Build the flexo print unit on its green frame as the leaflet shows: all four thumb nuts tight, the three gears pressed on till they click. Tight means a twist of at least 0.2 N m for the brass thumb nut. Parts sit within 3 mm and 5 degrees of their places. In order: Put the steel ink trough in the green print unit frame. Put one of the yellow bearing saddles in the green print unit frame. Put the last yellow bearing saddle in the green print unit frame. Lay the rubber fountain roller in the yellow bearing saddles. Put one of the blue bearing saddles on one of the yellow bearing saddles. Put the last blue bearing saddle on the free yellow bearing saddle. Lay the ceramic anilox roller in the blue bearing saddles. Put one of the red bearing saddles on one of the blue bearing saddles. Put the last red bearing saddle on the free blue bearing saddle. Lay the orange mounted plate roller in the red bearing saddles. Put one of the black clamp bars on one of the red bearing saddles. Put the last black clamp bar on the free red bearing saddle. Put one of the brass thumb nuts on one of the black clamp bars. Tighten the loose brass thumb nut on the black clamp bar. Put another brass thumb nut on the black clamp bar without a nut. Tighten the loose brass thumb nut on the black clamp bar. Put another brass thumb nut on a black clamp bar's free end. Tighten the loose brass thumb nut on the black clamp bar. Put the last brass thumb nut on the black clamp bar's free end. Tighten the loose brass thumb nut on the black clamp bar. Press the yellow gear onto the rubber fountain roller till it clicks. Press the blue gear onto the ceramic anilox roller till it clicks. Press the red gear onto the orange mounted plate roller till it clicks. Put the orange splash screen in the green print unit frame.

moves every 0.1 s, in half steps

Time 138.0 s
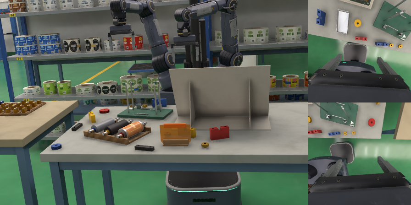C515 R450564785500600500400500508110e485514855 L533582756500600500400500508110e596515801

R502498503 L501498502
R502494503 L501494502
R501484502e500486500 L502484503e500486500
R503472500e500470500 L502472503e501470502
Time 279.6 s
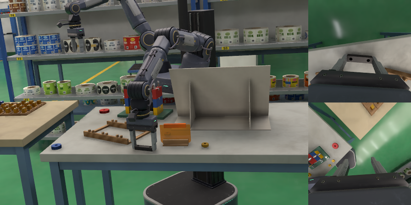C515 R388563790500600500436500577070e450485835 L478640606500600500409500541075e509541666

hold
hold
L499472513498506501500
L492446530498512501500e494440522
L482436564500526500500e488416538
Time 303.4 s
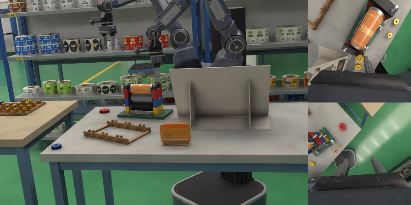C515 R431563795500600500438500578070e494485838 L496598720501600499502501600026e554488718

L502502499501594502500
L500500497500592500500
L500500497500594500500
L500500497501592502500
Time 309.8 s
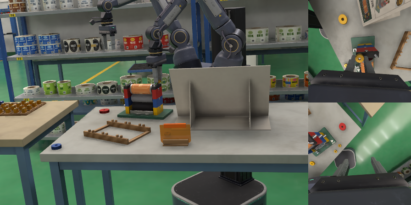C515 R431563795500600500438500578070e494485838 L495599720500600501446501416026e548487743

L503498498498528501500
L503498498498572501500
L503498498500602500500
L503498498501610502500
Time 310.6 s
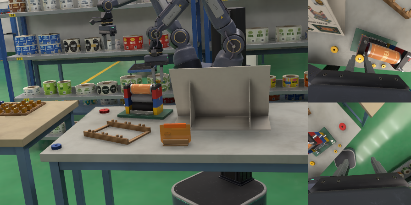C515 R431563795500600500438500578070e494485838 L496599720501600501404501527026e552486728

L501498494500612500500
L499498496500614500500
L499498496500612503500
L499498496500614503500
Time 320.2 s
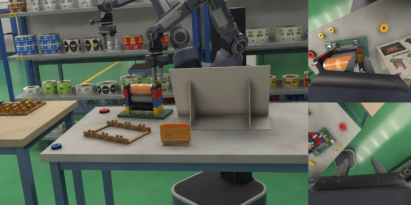C515 R431563795500600500438500578070e494485838 L496599720500600500573500432026e557497695

L500500497500610500500
L500500497500614500500
L500500497501606502500
L500498497501570502500
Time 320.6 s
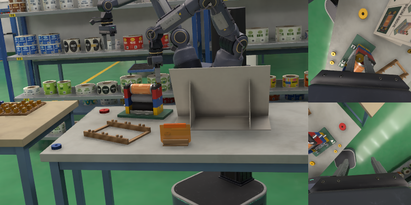C515 R431563795500600500438500578070e494485838 L496599720500600501501501400026e557502689

hold
L500498497498506501500
hold
hold
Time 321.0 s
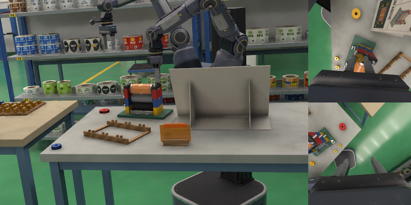C515 R431563795500600500438500578070e494485838 L496599720500600501489501401025e557503688

L503498500500500500500
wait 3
L503498500500500500515
L503498500500500500507
hold
hold
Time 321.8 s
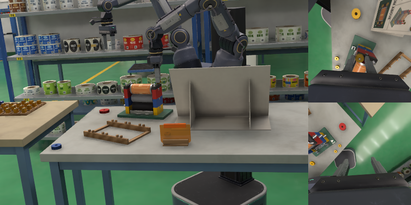C515 R431563795500600500438500578070e494485838 L496599720500600501489501401032e557503688

L502500499500498500500
L502500499498466501500
L502500499498422501500
L502498499500396500500
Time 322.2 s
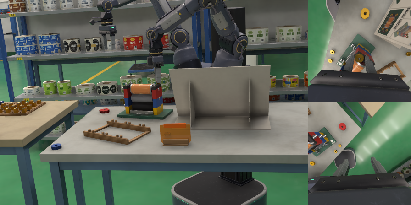C515 R431563795500600500438500578070e494485838 L495599720499600500526500404032e557501690

L502498499500392500500
L502498499498390501500
L503498500498390501500
L503500500500390500500
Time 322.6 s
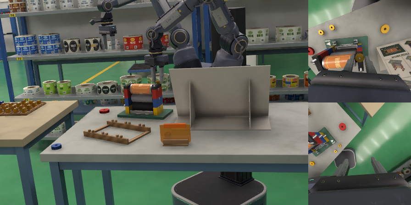C515 R431563795500600500438500578070e494485838 L495599720499600499589500454032e556496697

L503500500500390500500
L503498500498388501500
L503498500498388501500
L503498500500390500500
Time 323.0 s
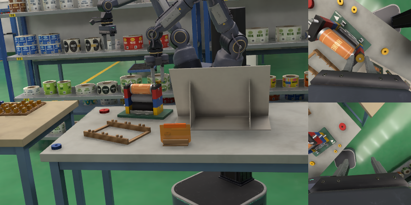C515 R431563795500600500438500578070e494485838 L495599720500600499594500534032e555492704

L502498499501392502500
L504498499500388500500
L504500499500388500500
L503498500500388500500
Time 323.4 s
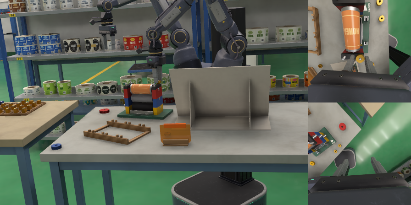C515 R431563795500600500438500578070e494485838 L495599719501600499539500592032e555490710

L503498500500388500500
L503498500500388500500
L503500500500390500500
L503500500500390500500
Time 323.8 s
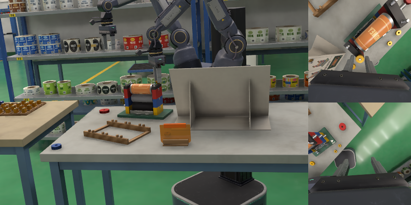C515 R431563795500600500438500578070e494485838 L495599719501600500458500591032e553488718

L503498500500390500500
L503498500500390500500
L503500500499390498500
L503500500499390498500
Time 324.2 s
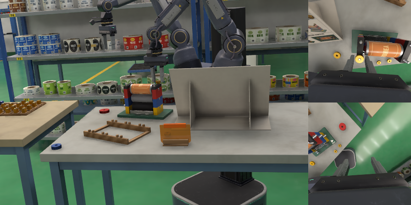C515 R431563795500600500438500578070e494485838 L495599720502600501405501531032e552487726

L503498500498388501500
L503498500498390501500
L503500500500390500500
L503500500500390500500
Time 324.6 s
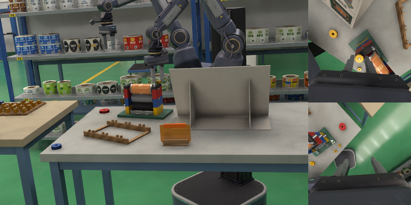C515 R431563795500600500438500578070e494485838 L495599720500600501413501450032e550486735

L503498500500392500500
L503498500498424501500
L502500499498468501500
hold
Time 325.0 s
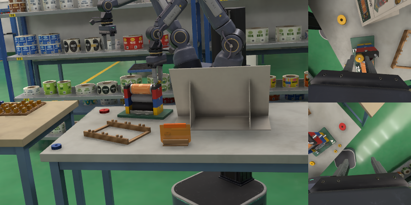C515 R431563795500600500438500578070e494485838 L495599720500600501444500417032e549487742

L503498498500500500468
hold
L503498500
hold
hold
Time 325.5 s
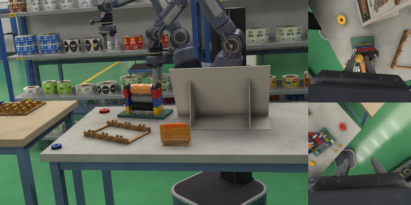C515 R431563795500600500438500578070e494485838 L495599720500600501444501417026e549487742

hold
hold
L502498499501532502500
L502500499501578502500
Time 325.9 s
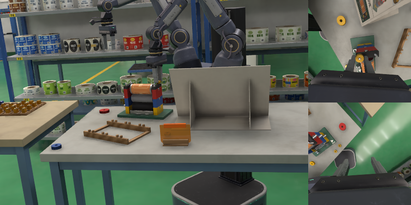C515 R431563795500600500438500578070e494485838 L495599720500600501436501423026e549487740

L502500499500604500500
L502500499500610500500
L503500498500610500500
L502500496500612500500
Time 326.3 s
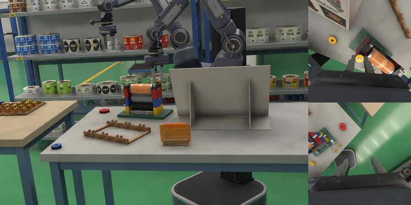C515 R431563795500600500438500578070e494485838 L496599720501600500400501491026e551486731

L500500497502614499500
L500500497502612499500
L500500497501612502500
L500500497501612502500
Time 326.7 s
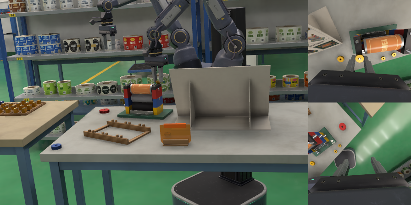C515 R431563795500600500438500578070e494485838 L496599720502600500426501568026e552487722

L500500497501612502500
L500498497501612502500
L500498497500614503500
L500498497500614503500
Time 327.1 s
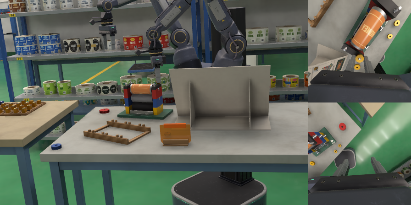C515 R431563795500600500438500578070e494485838 L496599720501600500499500600026e554489714

L500498497500614500500
L500498497500610500500
L500498497501614502500
L500498497501612502500
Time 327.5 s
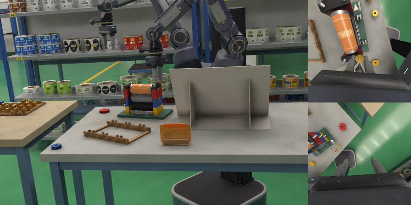C515 R431563795500600500438500578070e494485838 L496599720501600499574500567026e555491707

L500498497500612500500
L500498497500612500500
L500498497501614502500
L500498497501610502500
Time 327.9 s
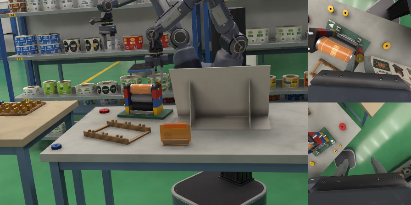C515 R431563795500600500438500578070e494485838 L496599720500600500600500491026e556494700

L500498497498610501500
L500498497498614501500
L500498497501612502500
L500498497501612502500
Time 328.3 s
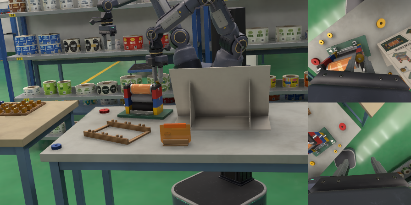C515 R431563795500600500438500578070e494485838 L496599720500600500560500420026e557499693

L500498497500610500500
L500498497500610500500
L500498497501580502500
L500498497500534503500
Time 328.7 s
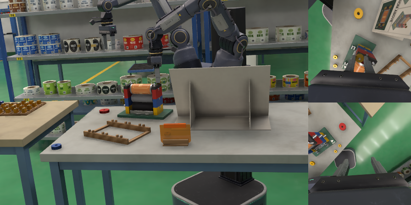C515 R431563795500600500438500578070e494485838 L496599720500600501492501400026e557503687

hold
hold
L503498500500500500500
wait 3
L503498500500500500515
L503498500500500500507
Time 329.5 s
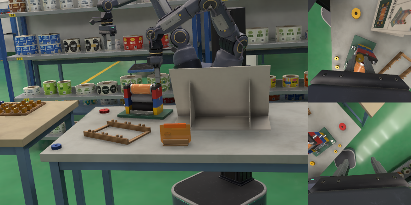C515 R431563795500600500438500578070e494485838 L495599720499600501489501401025e557503687

hold
hold
L502500499500494500500
L502500499500456500500
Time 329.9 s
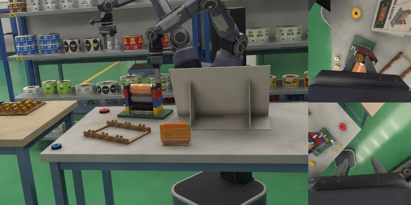C515 R431563795500600500438500578070e494485838 L495599720499600501490501400033e557503687

L502500499498416501500
L502498499498400501500
L502498499500396500500
L502498499500392500500
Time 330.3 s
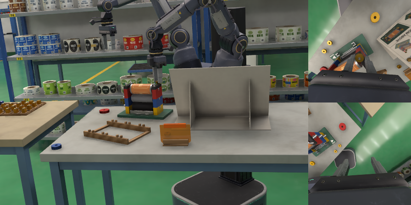C515 R431563795500600500438500578070e494485838 L495599720499600500556500417032e557499693

L503498500500394500500
L503498500498394501500
L503498500498392501500
L503498500500392500500
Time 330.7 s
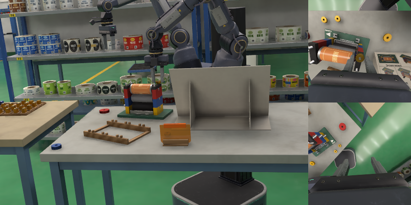C515 R431563795500600500438500578070e494485838 L495599720499600499599501483032e556495699

L504498499500396500500
L503498498500394500500
L503500500500394500500
L503500500500392500500
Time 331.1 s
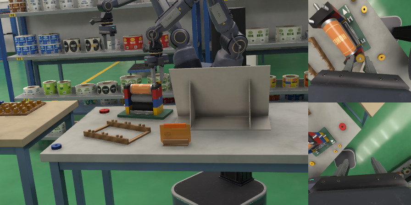C515 R431563795500600500438500578070e494485838 L495599719500600499581500558032e555491706

L503498500498396501500
L503498500498394501500
L503498500500394500500
L503498500500394500500
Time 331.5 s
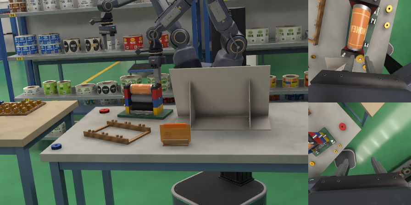C515 R431563795500600500438500578070e494485838 L495599720501600499516501599032e554489713

L503500500500394500500
L503500500500396500500
L503498500500394500500
L503498500500394500500
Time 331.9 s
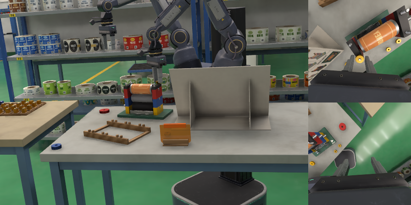C515 R431563795500600500438500578070e494485838 L495599720501600500440501580032e553487720

L503500500500396500500
L503500500498396501500
L503498500498392501500
L503498500500392500500
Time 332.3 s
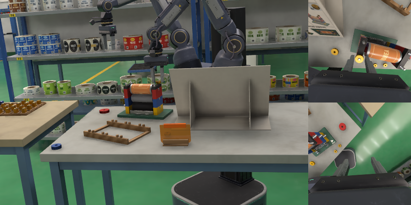C515 R431563795500600500438500578070e494485838 L495599720501600500401501514032e551486728

L503500500500394500500
L503500500500394500500
L503498500500402500500
L504498499500438500500
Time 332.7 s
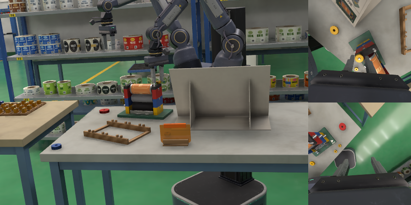C515 R431563795500600500438500578070e494485838 L495599720500600501419501441032e550487737

L502498499498478501500
hold
L503500500500502500468
hold
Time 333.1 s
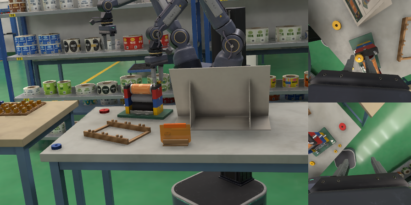C515 R431563795500600500438500578070e494485838 L495599720500600501426501433032e549487738

hold
hold
L502498499501506502500
L502498499501542502500
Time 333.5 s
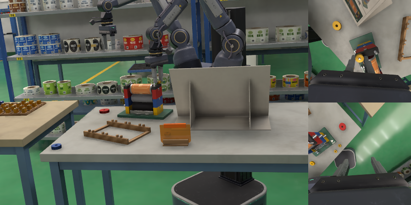C515 R431563795500600500438500578070e494485838 L495599720500600501424501435026e549487738

L503498498500580500500
L503498498500596500500
L502498496500600500500
L502498496500602500500
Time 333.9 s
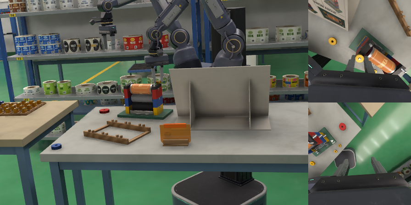C515 R431563795500600500438500578070e494485838 L496599720501600501400501494026e551486730

L500498497500602500500
L500498497500600500500
L500498497501600502500
L500498497501604502500
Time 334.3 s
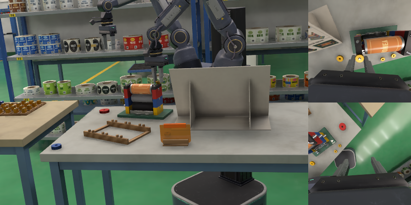C515 R431563795500600500438500578070e494485838 L496599720502600501423501564026e552487722

L500498497500604503500
L500498497500602503500
L500498497500602500500
L500498497500602500500
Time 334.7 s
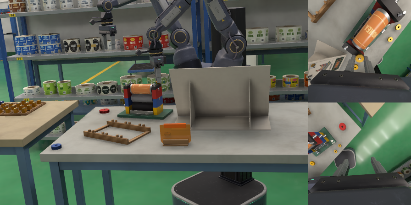C515 R431563795500600500438500578070e494485838 L496599720502600499489501599026e553488715

L500498497501600502500
L500498497501602502500
L499498498501602502500
L499498498500602500500
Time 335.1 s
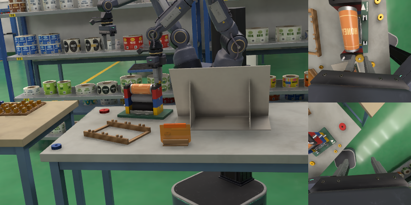C515 R431563795500600500438500578070e494485838 L496599720501600499559500581026e555491708

L499498498500604500500
L499498498501602502500
L499498498501600502500
L499498498501582502500
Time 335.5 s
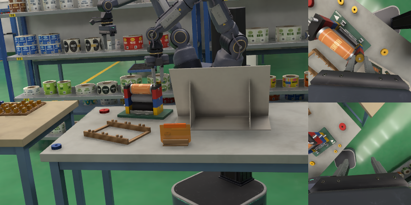C515 R431563795500600500438500578070e494485838 L496599720500600499598500518026e556493702

L499498498498564501500
L500498497498556501500
L500498500501556502500
L500498500501554502500
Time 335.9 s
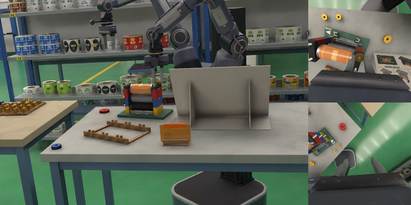C515 R431563795500600500438500578070e494485838 L495599719500600500596500473026e556496698

L501500502500548500500
L501500502500532500500
hold
hold
